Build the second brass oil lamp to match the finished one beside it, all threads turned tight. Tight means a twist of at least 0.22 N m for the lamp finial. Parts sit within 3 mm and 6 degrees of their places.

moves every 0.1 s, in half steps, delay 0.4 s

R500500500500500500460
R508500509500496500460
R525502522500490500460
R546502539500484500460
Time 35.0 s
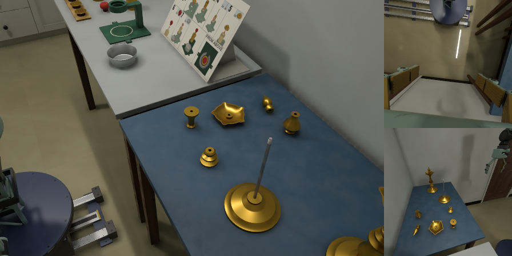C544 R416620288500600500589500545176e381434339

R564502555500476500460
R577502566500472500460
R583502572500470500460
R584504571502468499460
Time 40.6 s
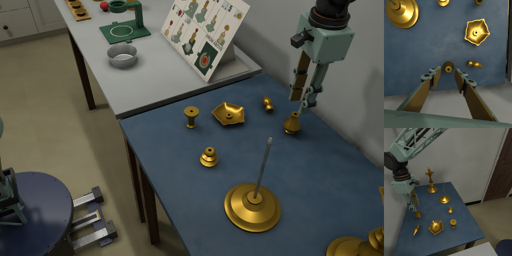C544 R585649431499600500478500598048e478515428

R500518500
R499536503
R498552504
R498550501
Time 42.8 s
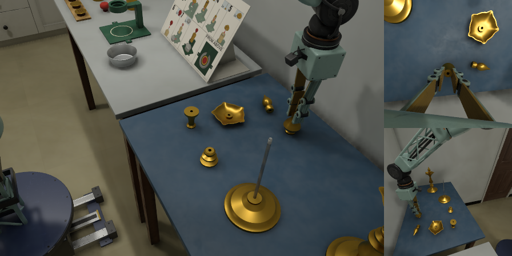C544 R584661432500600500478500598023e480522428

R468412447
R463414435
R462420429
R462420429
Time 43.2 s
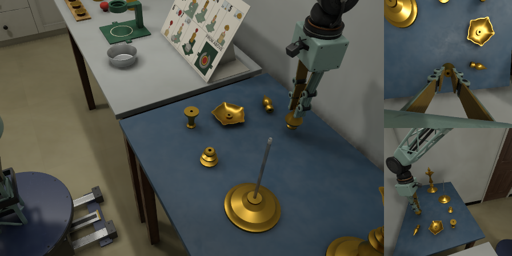C544 R583652429501600500478501598023e478515427

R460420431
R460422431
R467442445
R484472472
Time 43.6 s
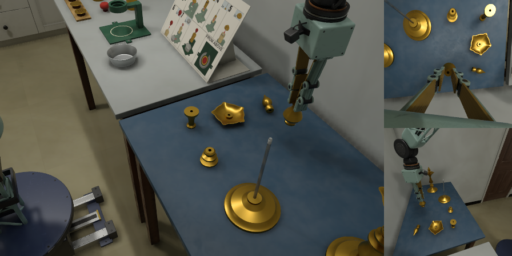C544 R576635416502600500478500598011e471496420

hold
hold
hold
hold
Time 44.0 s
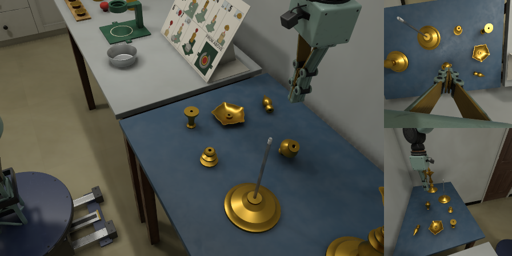C544 R568620403502600501478500598000e464481412

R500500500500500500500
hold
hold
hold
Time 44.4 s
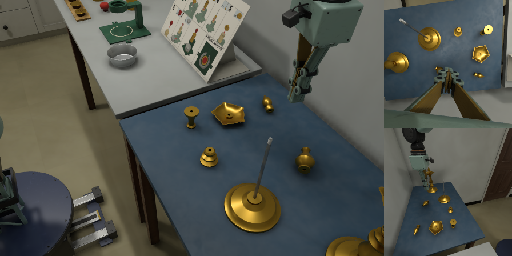C544 R568620403500600500478500598000e464481412

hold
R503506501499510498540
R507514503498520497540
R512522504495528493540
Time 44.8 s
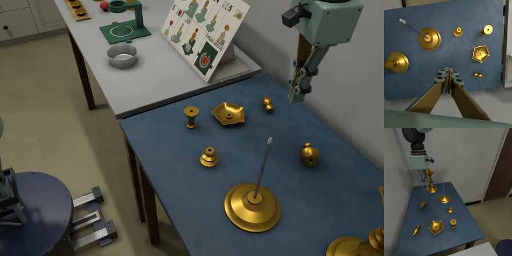C544 R568620403500600500478500598000e464481411

R514526503494534492540
R514526503496538491540
R515526504496538491537
R515526504494538492500
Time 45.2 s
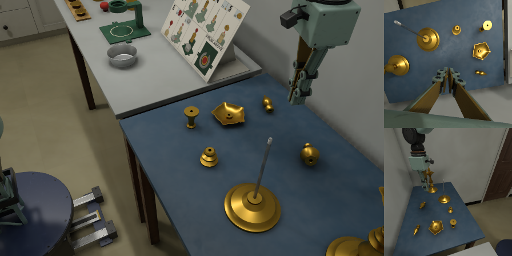C544 R569622404502600499487501599010e464482412

R515526504494538492500
R514528503494538492500
R514528503495538489500
R515528504493538490500
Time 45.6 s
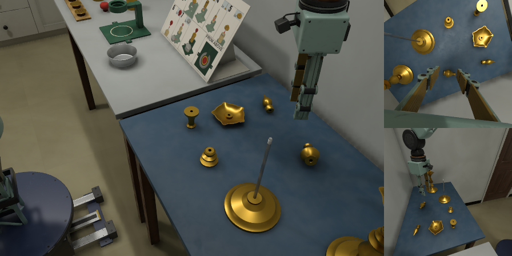C544 R572628404506600495514504599068e465483414

R515526504494540492500
R515528504494538492500
R514528503494538492500
R514528503493538490500
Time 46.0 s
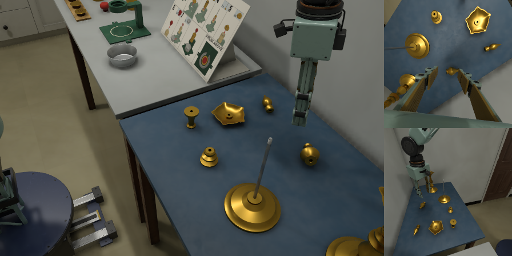C544 R575634405510599489542506591069e467487417

R517528503493538490500
R515528504494538492500
R515528504496538491500
R514528503493538490500
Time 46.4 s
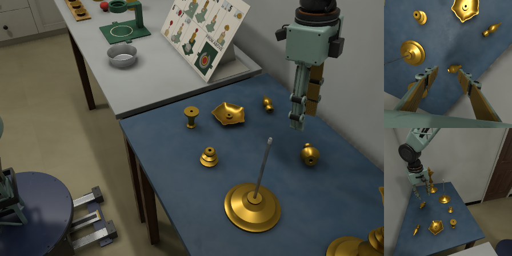C544 R578639406511598483566506575069e470492421

R514526503493538490500
R515528504494538492500
R514528503494538492500
R513528505493538490500
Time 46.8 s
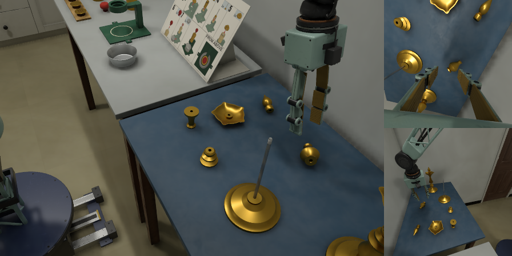C544 R582645406511597476584504553069e473499424

R515528504493538490500
R514528503494538492500
R516528502494538492500
R514526503494536492500
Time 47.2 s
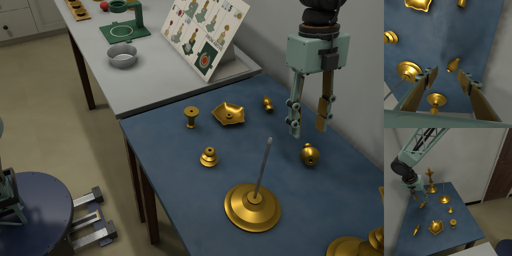C544 R584651407508595470596500527069e476508428

R512526504494534492500
R511522502494528492500
R509518503495522493500
R506510501497514495500
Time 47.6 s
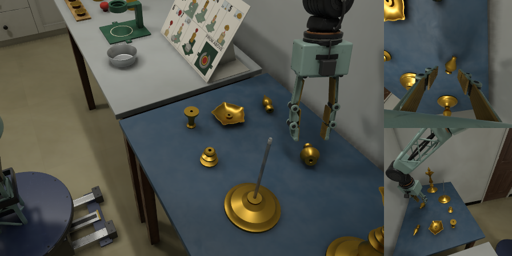C544 R587656408504594465600496499069e479520431

R503504501
R502502499499502498500
hold
hold
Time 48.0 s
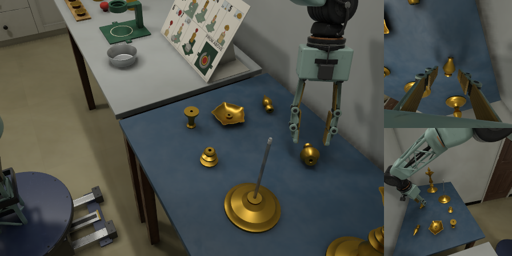C544 R589660408501592462598491480069e482532433

hold
hold
hold
R501516494500498500500
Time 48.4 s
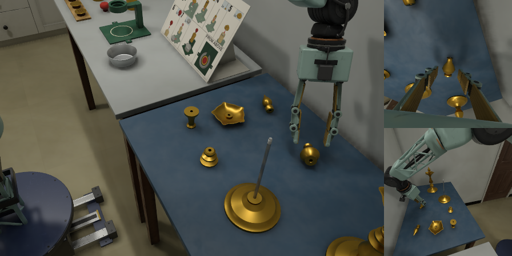C544 R590661408501592461597490478069e482533434

R503532486
R504548481500498500500
R503546479
R502536484502498499500
R502526489
R502512496
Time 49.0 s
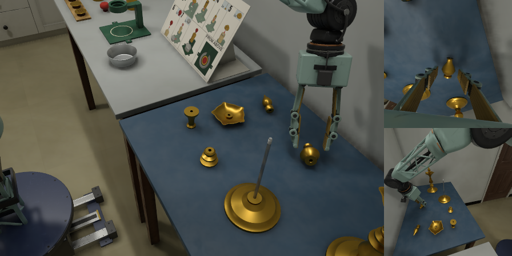C544 R590665406501592461597490479069e483536433

hold
hold
hold
hold
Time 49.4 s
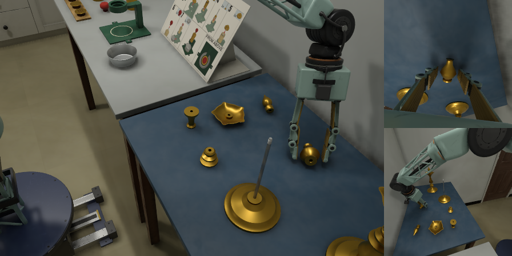C544 R590672403501592462597490480069e484542431

R500500500500500500460
R500498500500500500460
R500500500500500500460
R500500500500500500460
R500500500500500500490
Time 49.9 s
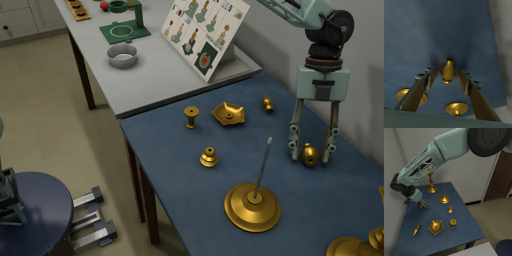C544 R590672403502592462597490480069e484541431

R500500500500500500490
R500500500500500500490
hold
hold
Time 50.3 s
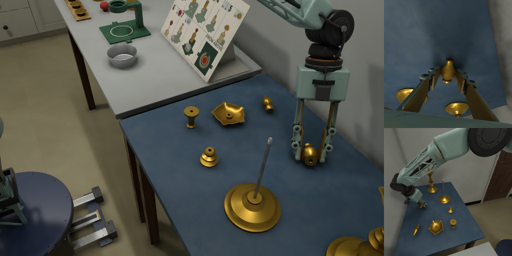C544 R590672403502592462597490480051e484541431

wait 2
R499478498
R495456496503500498500
R489436491512504492500
R482432484520506486500
R475434478528508484500
R470436477532510483500
R468444474535512484500
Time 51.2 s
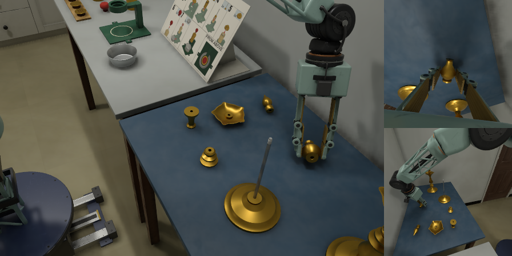C544 R590667403503593462597489480051e483537430

R466446472535512481500
R468444471535512481500
R468446471535512481500
R472452473532510483500
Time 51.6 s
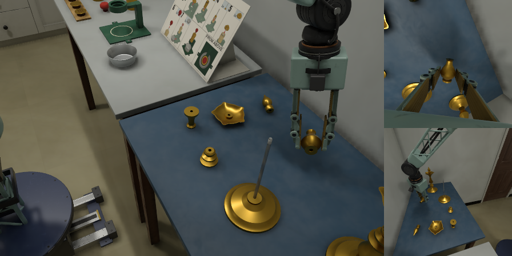C544 R585655399514597478594480472051e476509421

R474458476529508485500
R478460479525508488500
R481466479524506489500
R480466482521506488500
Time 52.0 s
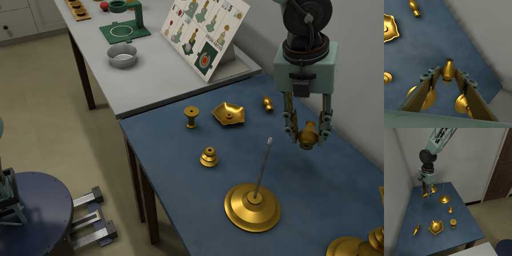C544 R578644393529596499587474459051e467488407

R480466482520506486500
R480468482520506486500
R480466482523506487500
R480464482523506487500
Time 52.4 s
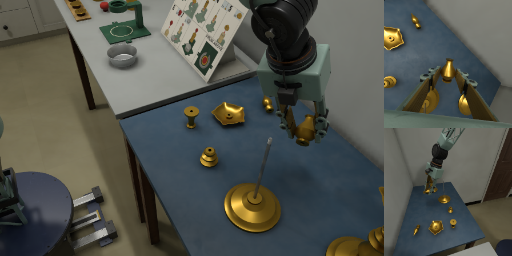C544 R573636389539591513582472450051e459477396

R479462480524506486500
R475458478526508482500
R473452475531508479500
R471450471533510477500
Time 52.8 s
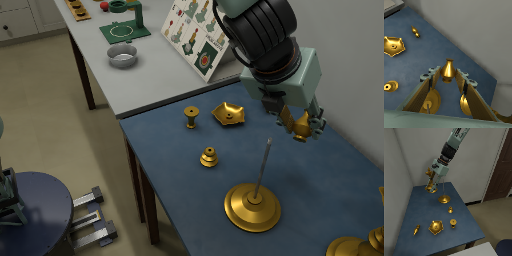C544 R569630386548585523576472442051e453471388

R470448470534510479500
R469448473533508477500
R469452473535508476500
R467460469535508476500
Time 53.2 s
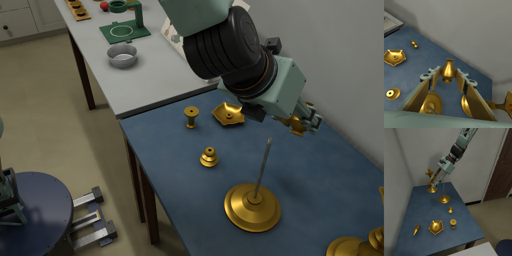C544 R564621381561572534569474432051e447466379

R465470466535508476500
R462478465535508476500
R459484465535508476500
R458494463533508477500
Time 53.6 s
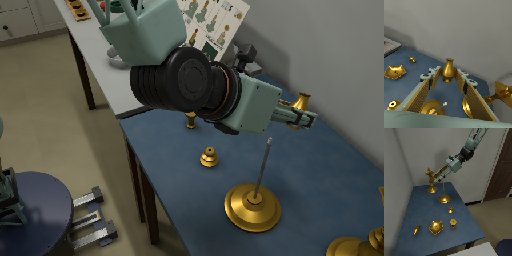C544 R557611375574553542559481422051e441464367

R461502464530508477500
R465506470525506480500
R473506475520506484500
R483504485515502490500
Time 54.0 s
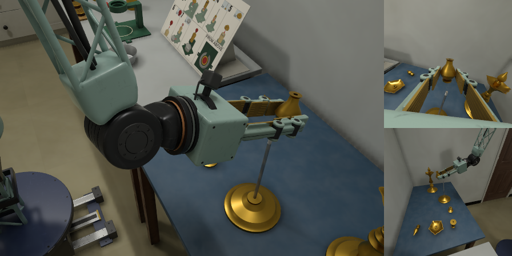C544 R549606368583530546551491414051e439471354

R493504493
R497502499503500498500
hold
hold
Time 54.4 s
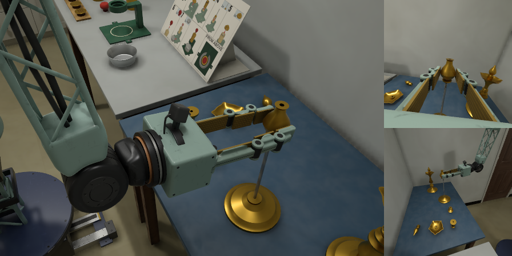C544 R542607362589512545545499411051e440482343

hold
hold
hold
R499508503
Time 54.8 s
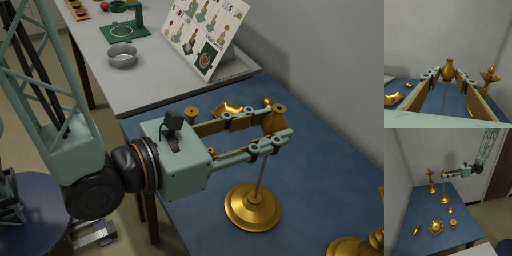C544 R542608361589510545545500411051e441485341

R499518503
R499522503
R500518500
R500508500
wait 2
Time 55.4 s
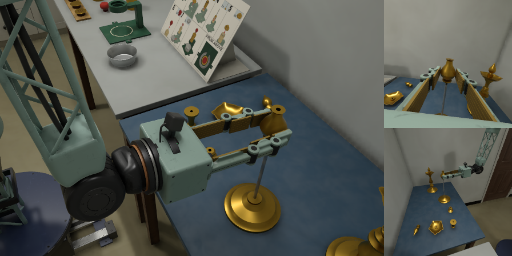C544 R542610362589510545545500411051e442487341

hold
hold
R498518501
R500542500
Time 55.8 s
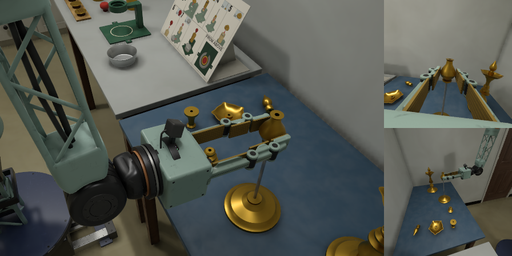C544 R542612362589510545545500411051e443489340

R500570500
R500592500
R497606499
R497610499
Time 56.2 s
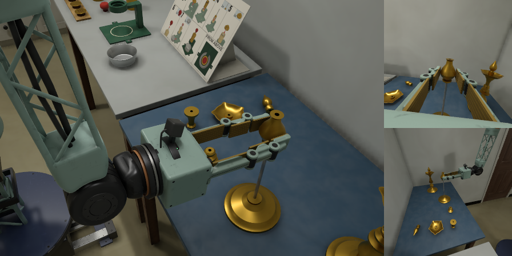C544 R542613362589510545545500411051e443490340

R497608499
R498606501
R500596500
R497584499
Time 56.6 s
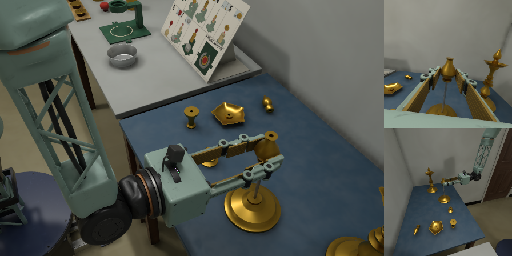C544 R542630362589509545546500411050e449506336

R498566501
R500550500
R500530500
R498516501499500503526
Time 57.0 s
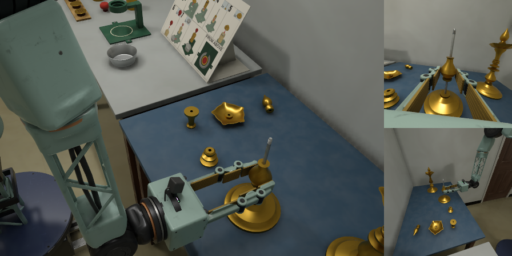C544 R542652362588509546546500411050e453527332

hold
R500502500
hold
hold
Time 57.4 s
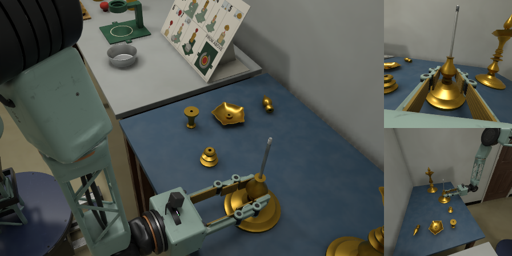C544 R542663362589509545545500411050e455538332

hold
hold
hold
R486486493
